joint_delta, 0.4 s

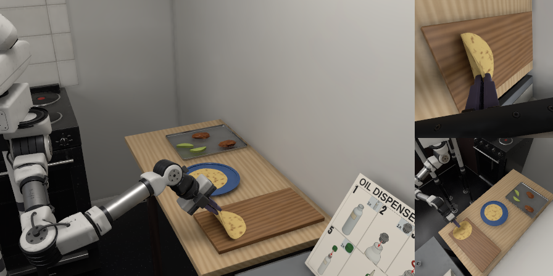R joints 80 73 -82 116 -113 65 -73, 784 -123 88, 62 20 -76, 72 24 66, 3. Torso joints 655. Base. Camera 660 -1192 863, 9 89 -44, 99 -10 -2

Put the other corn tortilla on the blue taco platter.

R385577573402558531518497 B500500500
